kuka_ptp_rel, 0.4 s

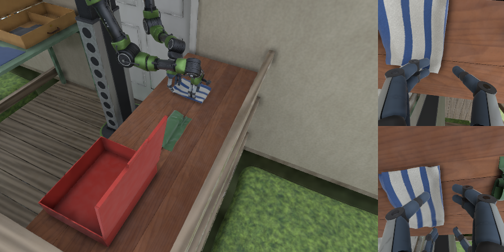R joints -8 15 82 41 -91 104, 548 -79 66, -5 3 -100, -4 -100 -3, 44, tips 0 -31 145, 12 30 147, -12 30 147. L joints -37 3 98 27 -78 124, 414 -75 65, 7 8 -99, -3 -100 -8, 44, tips 0 31 145, 12 -30 147, -12 -30 147. Torso joints 692. Base. Camera 948 -1111 973, -26 63 -73, 91 42 4

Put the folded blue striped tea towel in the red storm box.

R: PTP_REL {A1 -1.62, A2 -0.28, A3 -6.30, A4 -0.06, A5 6.32, A6 -2.72}
R: GRIP(43.8)
L: PTP_REL {A1 1.66, A2 -2.08, A3 -4.06, A4 1.81, A5 4.15, A6 -5.47}
L: GRIP(44.6)
